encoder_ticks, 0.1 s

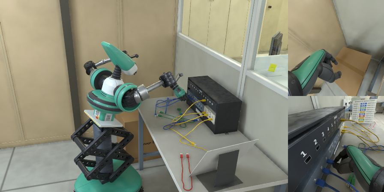R joints 131 16 -126 82 -103 99 3, 659 -193 855, 59 -22 -77, -34 -94 1, 0, tips 15 44 123, 17 53 124, 6 44 67, -10 41 60, -21 40 55. L joints 107 88 -64 129 -109 92 -99, 488 346 962, 14 -17 -98, -76 -65 0, 14, tips 15 -27 124, 15 -68 126, 6 -43 74, -10 -40 66, -21 -39 59. Torso joints 118. Base. Camera -756 -1633 1776, 51 75 -41, 83 -56 0
3537,2227,610,2986,874,3171,2078,0,15,44,123,17,53,124,6,44,67,-10,41,60,-21,40,55,3264,3050,1325,3513,812,3098,923,14,15,-27,124,15,-68,126,6,-43,74,-10,-40,66,-21,-39,59,118,0,0,2048

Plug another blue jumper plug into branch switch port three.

3528,2221,606,2955,864,3157,2061,0,20,77,103,24,20,103,6,44,65,-10,41,58,-21,40,53,3262,3043,1323,3507,808,3099,924,14,15,-26,124,15,-68,126,6,-43,74,-10,-40,66,-21,-39,59,118,0,0,2048
